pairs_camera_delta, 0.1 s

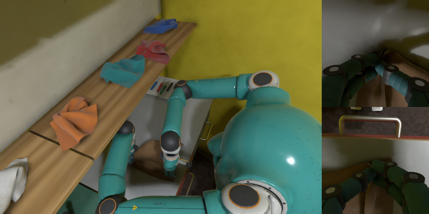R 50 288 843, 7 71 70, -35 68 -65, 0, tips 0 -8 146, 12 3 148, -12 4 147. L -142 243 903, -3 67 74, 34 -69 64, 0, tips 0 8 146, 12 -5 147, -12 -4 148. Base. Camera 1659, -7 -70 -71

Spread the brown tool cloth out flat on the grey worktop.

R: position x=+3 y=-11 z=-3 rotation rx=-0.2 ry=-2.1 rz=-2.1 grip=+1 thumb thumb_x=+0 thumb_y=+8 thumb_z=-3 index index_x=+0 index_y=-8 index_z=-3 middle middle_x=+0 middle_y=-7 middle_z=-3 | L: position x=+0 y=-3 z=-10 rotation rx=+2.7 ry=-5.1 rz=+1.2 thumb thumb_x=+0 thumb_y=-9 thumb_z=-4 index index_x=+0 index_y=+7 index_z=-3 middle middle_x=+0 middle_y=+8 middle_z=-4 | base forward=+0 left=+0 turn_left=+0.0
